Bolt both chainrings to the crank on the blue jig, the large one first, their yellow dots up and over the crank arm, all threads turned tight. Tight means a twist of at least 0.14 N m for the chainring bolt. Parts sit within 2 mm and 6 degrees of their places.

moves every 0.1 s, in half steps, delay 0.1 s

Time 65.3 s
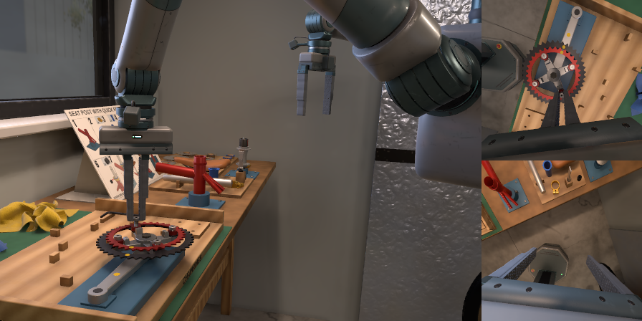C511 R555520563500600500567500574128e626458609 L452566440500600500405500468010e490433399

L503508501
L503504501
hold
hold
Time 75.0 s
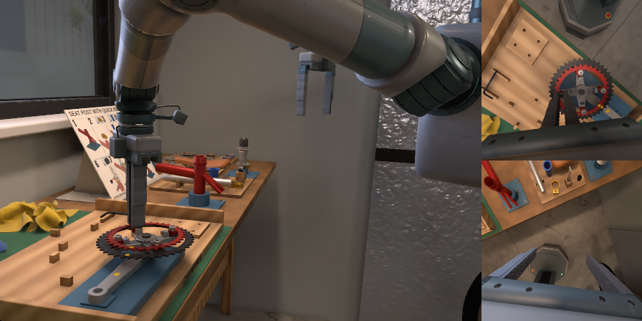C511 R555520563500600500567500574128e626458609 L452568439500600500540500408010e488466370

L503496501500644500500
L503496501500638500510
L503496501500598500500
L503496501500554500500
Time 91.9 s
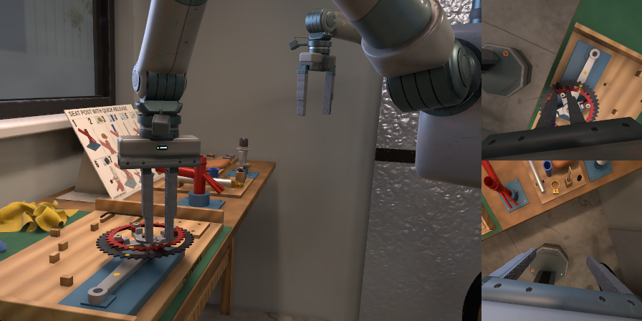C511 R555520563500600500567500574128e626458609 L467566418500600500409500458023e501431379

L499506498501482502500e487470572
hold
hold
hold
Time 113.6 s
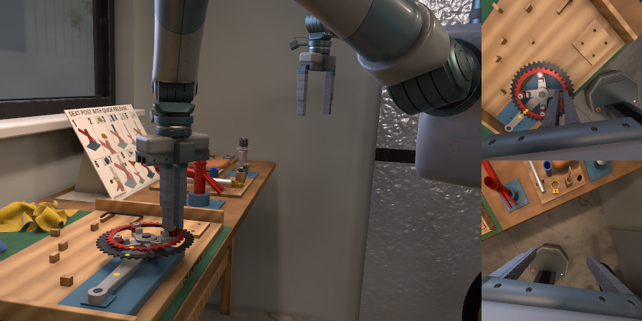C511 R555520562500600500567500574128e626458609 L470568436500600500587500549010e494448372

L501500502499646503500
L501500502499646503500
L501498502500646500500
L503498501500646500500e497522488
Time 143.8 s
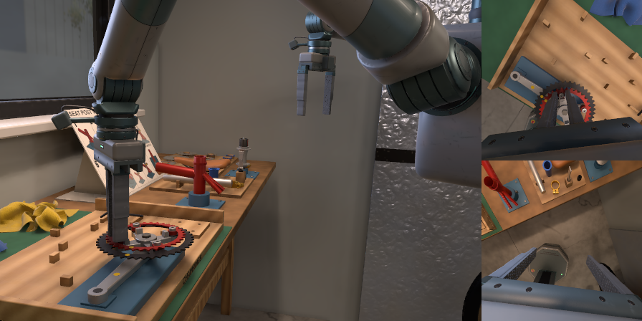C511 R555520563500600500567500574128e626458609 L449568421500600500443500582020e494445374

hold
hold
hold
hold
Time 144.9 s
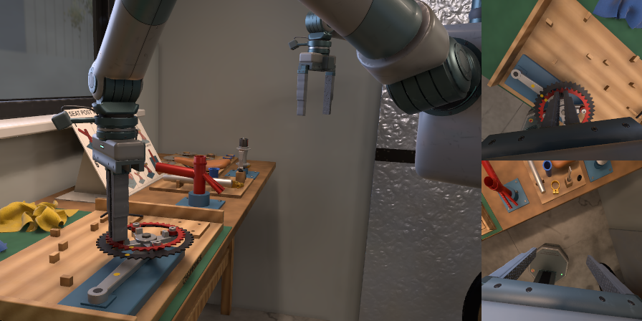C511 R555520563500600500567500574128e626458609 L449568421500600500446500584010e494446373

L504498498500624500500
L504498498500634500500
L502498499500638500500e498548468
L502498499500638500500
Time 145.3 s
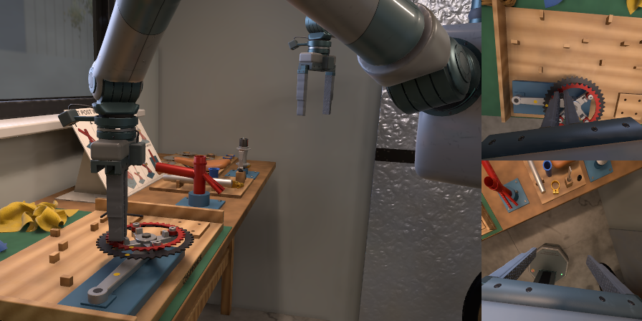C511 R555520563500600500567500574128e626458609 L449568421500600500517500599010e495453366

L502498499500638500500
L502498499501638502500e501538478
L502498499501638502500
L502498499501640502500
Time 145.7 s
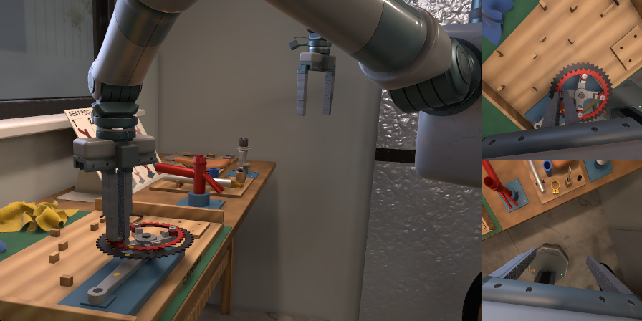C511 R555520563500600500567500574128e626458609 L449568421500600501582500557010e495460362

L502498499499640503500
L504498500499638503500e499530487
L504498500499638503500
L504498500501638502500
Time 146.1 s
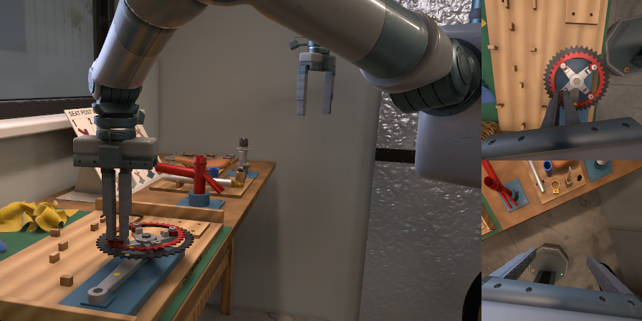C511 R555520562500600500567500574128e626458609 L449568421500600500598500481010e496465359

L504498500500640500500
L504498500500640500500e500522491
L504498500500638500500
L504498500500636500500
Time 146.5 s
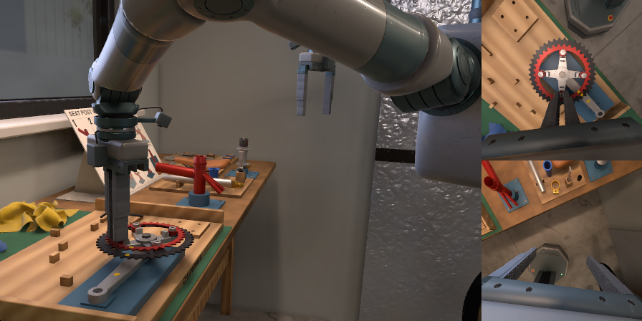C511 R555520562500600500567500574128e626458609 L449568421500600500546500411010e496469357

L504496498500630500500
L504496498501618502500
L504496498501598502500
L504496498501576502500
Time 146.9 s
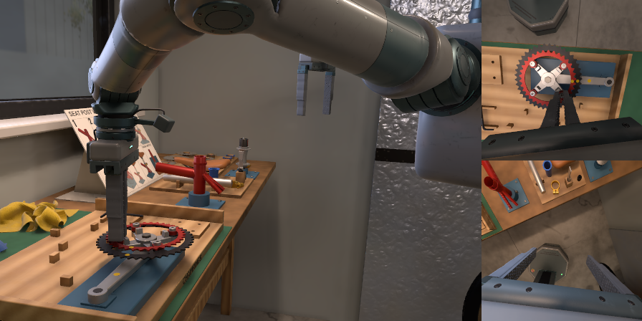C511 R555520563500600500567500574128e626458609 L449568421500600500489500401010e496473355

L504496498500550500500
hold
hold
hold
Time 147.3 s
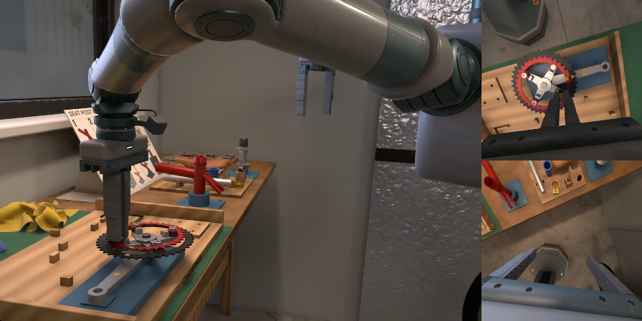C511 R555520563500600500567500574128e626458609 L449568421500600501468501405011e496474355

hold
hold
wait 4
L504494498501516502500
L504494498501530502500e499494503
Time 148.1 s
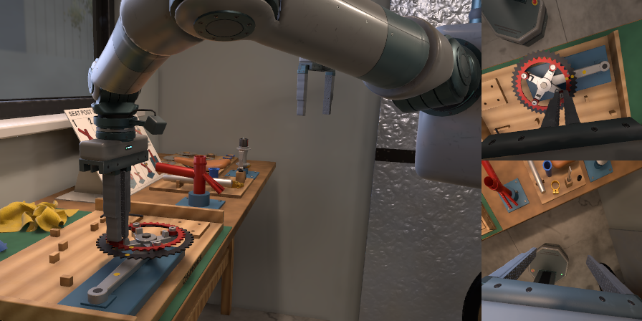C511 R555520563500600500567500574128e626458609 L449568421500600501467501406011e496474355

L504494498500530500500
hold
hold
hold
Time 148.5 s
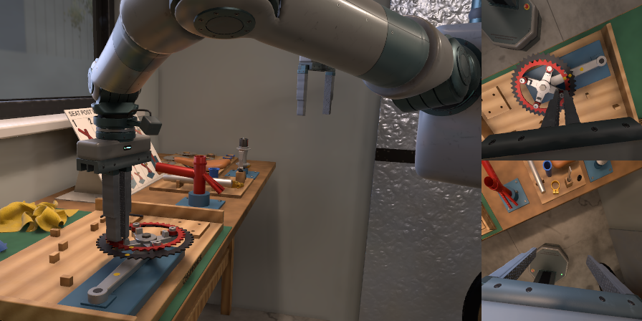C511 R555520563500600500567500574128e626458609 L449568421500600501456501410011e496473355

hold
L504496498501502502511
hold
hold
L504496498500502500500
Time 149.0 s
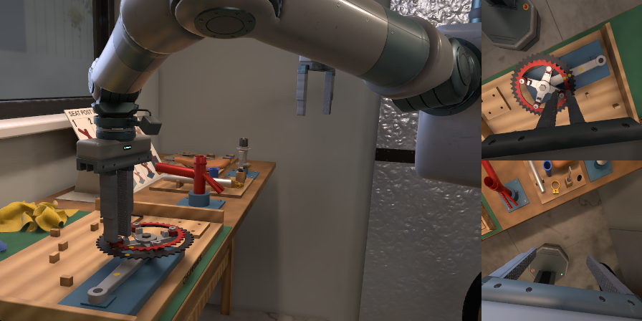C511 R555520562500600500567500574128e626458609 L449568421500600501455501411022e496474355

L504492498
L504482498
L504458500498500501517
L504430500
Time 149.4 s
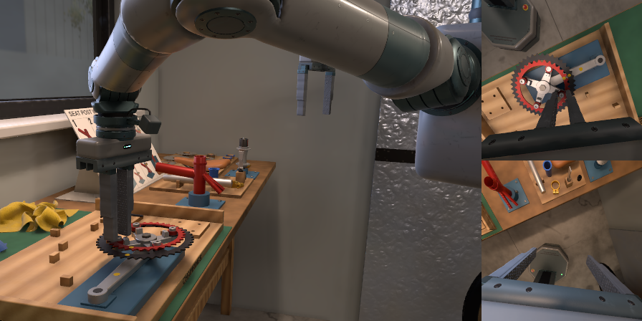C511 R555520563500600500567500574128e626458609 L449566421500600501455501411022e497473355

L504402500500500500528
L504384498
L504388498500500500508
L504408498
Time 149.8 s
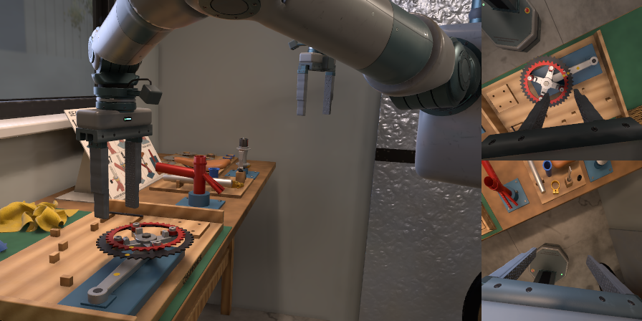C511 R555520563500600500567500574128e626458609 L449551421500600501454500411070e500466354

L505438497
L504462498
L504480498
hold
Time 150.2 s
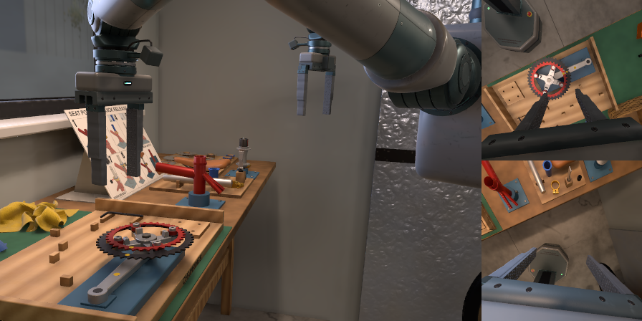C511 R555520563500600500567500574128e626458609 L449541421500600500455500411070e501462354

L504494500
hold
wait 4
L503498501
hold
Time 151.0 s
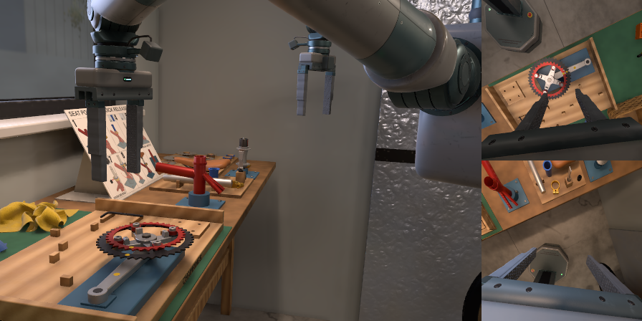C511 R555520563500600500567500574128e626458609 L449540421500600500455500411070e501462354

hold
hold
hold
L504498498
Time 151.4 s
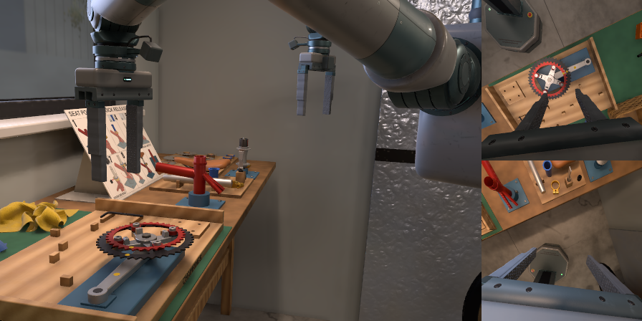C511 R555520563500600500567500574128e626458609 L449540421500600500455500411070e501462354

hold
hold
hold
hold
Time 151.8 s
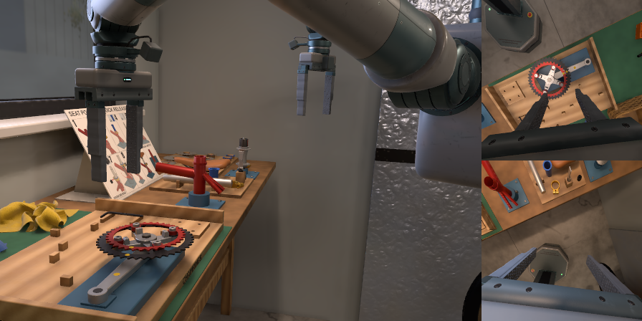C511 R555520563500600500567500574128e626458609 L449540421500600500455500411070e501462354

done
